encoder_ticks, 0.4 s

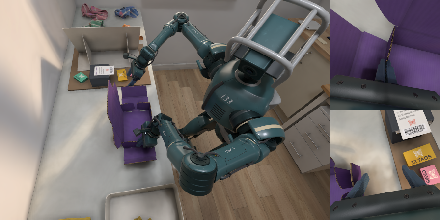R joints 111 70 -117 120 -113 63 58, 485 -308 95, 50 -1 -86, -2 -100 0, 88. L joints 111 20 -126 116 63 -60 -74, 463 68 41, 49 0 -87, -1 -100 0, 2. Torso joints 332. Base. Camera 475 416 815, -18 -56 -81, -98 17 10
3311,2842,721,3415,764,2759,2706,88,3313,2276,619,3371,2765,1362,1204,2,332,0,0,2048

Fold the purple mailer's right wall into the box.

3325,2715,735,3434,771,2801,2843,66,3313,2276,619,3370,2769,1362,1200,0,332,0,0,2048
